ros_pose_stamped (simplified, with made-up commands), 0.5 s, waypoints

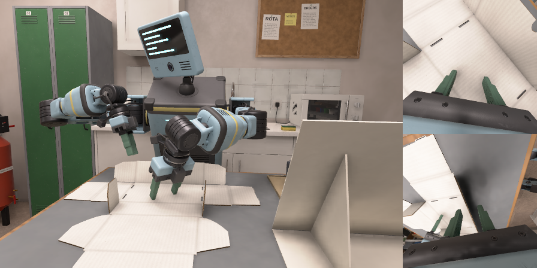R 421 -155 100, 16 34 -92, -99 2 -17, 36. L 571 -16 18, -34 -30 -89, -65 76 0, 60. Base. Camera 1279 123 300, -99 -5 -15, -5 100 2
right_pose: {position: {x: 0.4215, y: -0.1552, z: 0.0997}, orientation: {x: -0.696, y: 0.692, z: 0.065, w: 0.183}}
right_gripper: {position: 0.0356}
left_pose: {position: {x: 0.5707, y: -0.0155, z: 0.0178}, orientation: {x: 0.337, y: -0.912, z: 0.082, w: 0.217}}
left_gripper: {position: 0.0598}
base: {forward: 0.0000, left: 0.0000, turn_left: 0.000}

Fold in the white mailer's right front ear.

right_pose: {position: {x: 0.4198, y: -0.1871, z: 0.0449}, orientation: {x: -0.703, y: 0.686, z: 0.077, w: 0.172}}
right_gripper: {position: 0.0535}
left_pose: {position: {x: 0.5689, y: -0.0160, z: 0.0061}, orientation: {x: 0.333, y: -0.914, z: 0.080, w: 0.218}}
left_gripper: {position: 0.0603}
